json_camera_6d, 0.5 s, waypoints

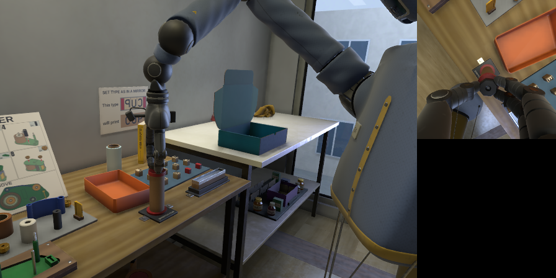R -147 71 829, -5 97 25, -29 -25 92, 25, tips 0 -23 176, 15 24 177, -15 25 177. Camera 438, 5 -97 -25
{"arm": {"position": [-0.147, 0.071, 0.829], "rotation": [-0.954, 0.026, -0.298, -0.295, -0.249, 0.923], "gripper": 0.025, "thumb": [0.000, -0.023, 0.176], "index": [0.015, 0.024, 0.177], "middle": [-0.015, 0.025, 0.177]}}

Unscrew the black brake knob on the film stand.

{"arm": {"position": [-0.144, 0.069, 0.831], "rotation": [-0.404, 0.208, -0.891, -0.914, -0.140, 0.381], "gripper": 0.011, "thumb": [0.000, 0.006, 0.161], "index": [0.015, 0.000, 0.168], "middle": [-0.015, 0.002, 0.168]}}
